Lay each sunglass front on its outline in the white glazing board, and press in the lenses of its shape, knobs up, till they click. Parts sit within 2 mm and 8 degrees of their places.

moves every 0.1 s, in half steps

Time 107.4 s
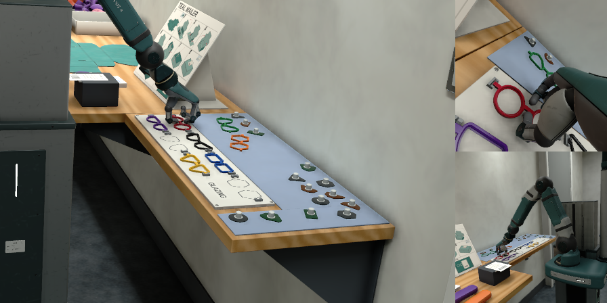C519 R484662765500600502594500534011t517528607i518563608m506544565e402546727

Ri499503500m500500506
Rt500502499m500500505
Rm500499505
R500492500t500504499i501496499m500500502
R501484498t500501500i500499500m500500502
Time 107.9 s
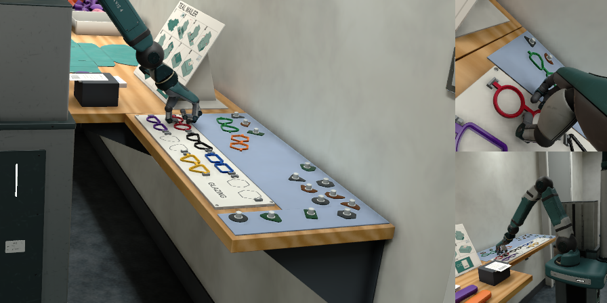C519 R484662765499600502594500534010t517529606i518565607m506543573e401546727

R504472498500502500500
R512468496
R532474489500506500500
R552486480502512501500t500499500
R573496471502516501500t500502499i500497499m500500499
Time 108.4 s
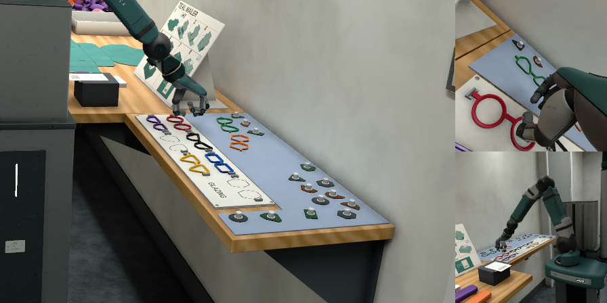C519 R490655762499600503595500530010t518529606i518565608m506544574e401546726

R589500464503518499500t500500501i500500501m499500500
R597502462503518499500t500503499i500497499m500500499
R598502461503516499500t500499500i500500501m500500501
R588502462503514499500t500500501
R575502468503512499500t500500501
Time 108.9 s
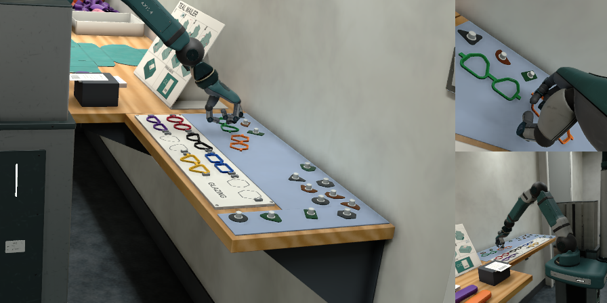C519 R514656753499600506599500515008t517530606i518563608m506543574e416553726

R554500476503508499500
R533500484501506498500
R514498492
hold
R501500498500500500500
